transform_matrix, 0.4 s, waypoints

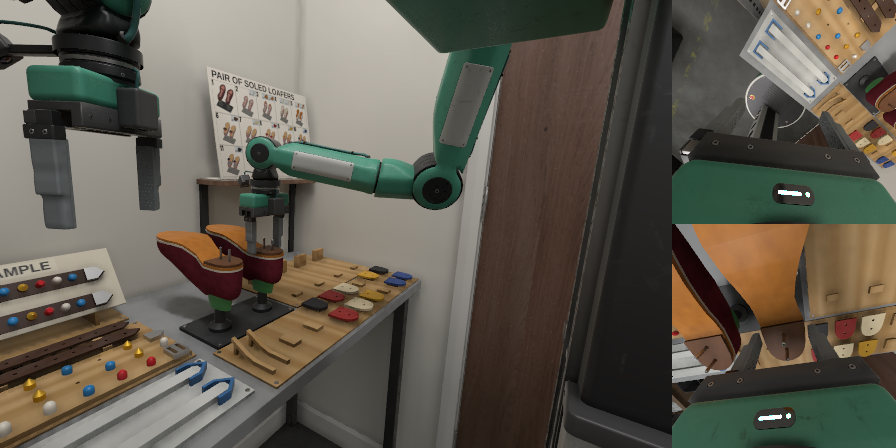R 510 -183 161, 0 0 -100, 0 -100 0, 68. L 340 193 301, 0 0 -100, 50 -86 0, 110. Base. Camera -37 343 353, 55 -82 -18, -83 -56 5
right matrix: 1.000 0.000 -0.002 0.510 0.000 -1.000 0.001 -0.183 -0.002 -0.001 -1.000 0.161; gripper: 0.068
left matrix: 0.864 0.503 -0.002 0.340 0.503 -0.864 -0.002 0.193 -0.002 0.001 -1.000 0.301; gripper: 0.110
base: 0.000 0.000 0.000

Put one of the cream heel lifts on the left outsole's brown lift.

right matrix: 1.000 -0.001 -0.002 0.503 -0.001 -1.000 0.002 -0.189 -0.002 -0.002 -1.000 0.201
left matrix: 0.864 0.503 -0.001 0.340 0.503 -0.864 -0.002 0.193 -0.002 0.001 -1.000 0.301
